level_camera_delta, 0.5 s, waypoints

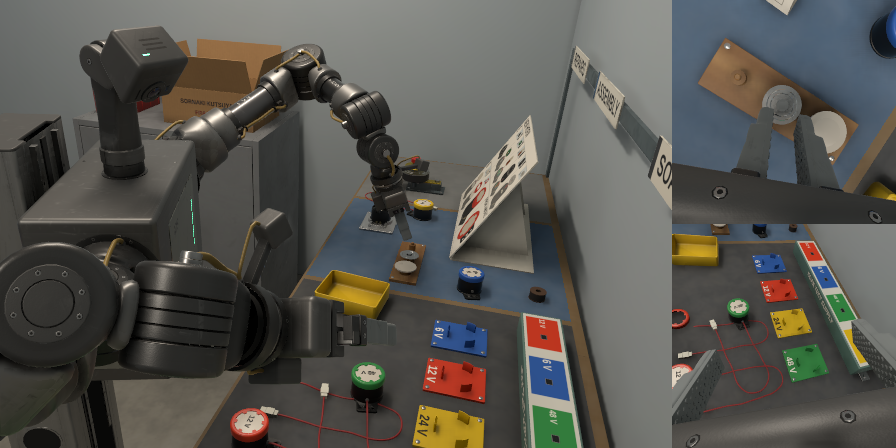R 11 344 456, 53 54 65, 85 -37 -38, 110. L 179 550 1123, 37 93 3, 9 -1 -100, 19. Base. Camera 633, 2 43 90, 100 -4 0

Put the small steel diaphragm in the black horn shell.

R500500500 L517542502500500500496 B500500500
